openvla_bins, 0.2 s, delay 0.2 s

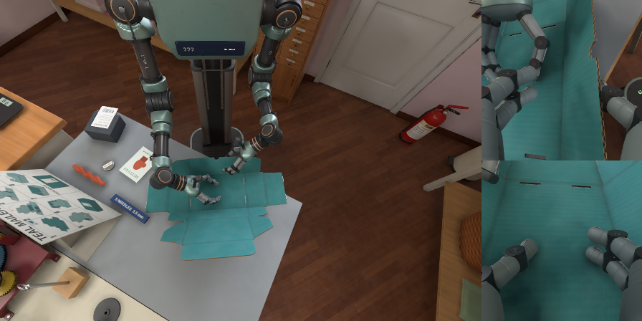R -104 130 925, 79 27 55, 9 83 -54, 52, tips 0 -35 146, 12 34 146, -12 34 147. L -60 17 934, -77 51 39, -10 -70 71, 55, tips 0 39 145, 12 -34 147, -12 -33 147. Base. Camera 914, 7 -44 -90

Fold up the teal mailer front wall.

128 128 128 128 128 128 116 128 128 128 128 128 128 128 128 128 128 136 125 152 124 131 134 128 131 128 128 127 128 128 126 128 128 128 128
